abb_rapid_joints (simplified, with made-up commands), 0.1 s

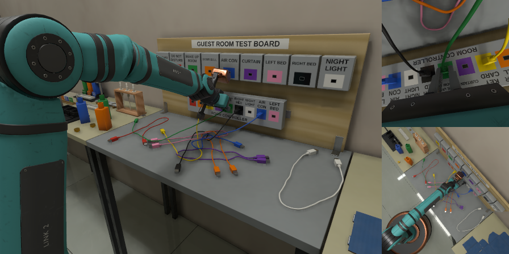R joints -26 10 103 -23 14 26, 836 360 113, 76 27 -59, -34 94 0, 16. Camera 208 -393 446, 47 79 -39, 85 -53 -5
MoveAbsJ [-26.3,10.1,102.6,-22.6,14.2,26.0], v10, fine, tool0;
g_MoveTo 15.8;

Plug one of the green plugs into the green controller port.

MoveAbsJ [-26.2,11.0,101.7,-22.3,14.1,25.6], v40, fine, tool0;
g_MoveTo 0.0;
